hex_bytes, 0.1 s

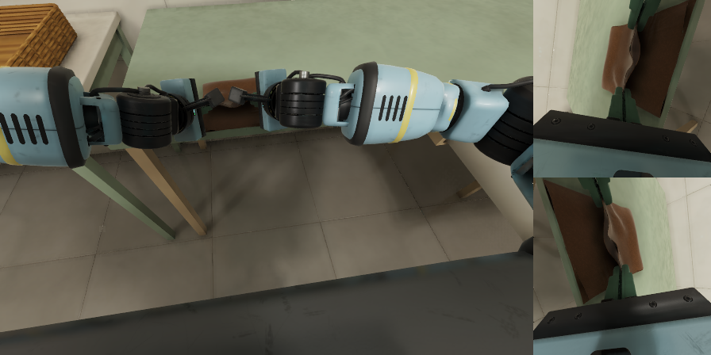R -27 345 437, -40 54 74, -9 -83 56, 2. L -142 345 414, 18 55 82, 9 82 -57, 2. Base. Head -8 58. Camera 1180, 0 85 53, 100 0 0

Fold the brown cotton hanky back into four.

7FF7E6809800800800FFF7FF816802800800800FC6800800800800800
